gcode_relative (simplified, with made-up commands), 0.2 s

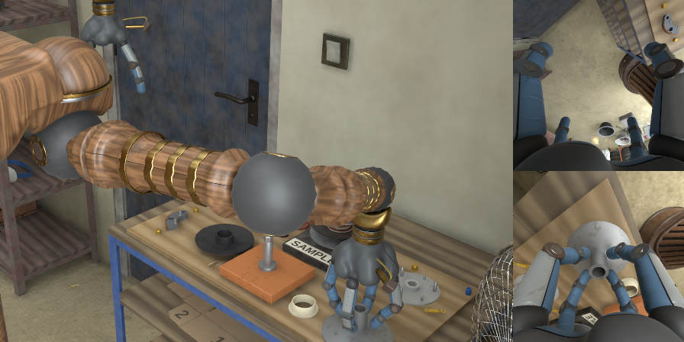R 386 -681 57, 1 0 -100, 0 100 0, 47, tips 0 -34 179, 33 0 179, 0 33 179, -33 0 179. L 664 187 312, 0 0 -100, 0 -100 0, 195, tips 0 110 179, 110 0 179, 0 -110 179, -110 0 179. Camera -689 -1043 900, 79 44 -43, 50 -87 2

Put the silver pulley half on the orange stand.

T1 G91 G1 X0.0 Y0.0 Z0.0 A0.0 B0.0 C0.0 S30.3
T1 M100 (thumb) 0.0 9.3 0.0
T1 M100 (index) -8.8 0.0 0.0
T1 M100 (middle) 0.0 -8.8 0.0
T1 M100 (ring) 8.8 0.0 0.0
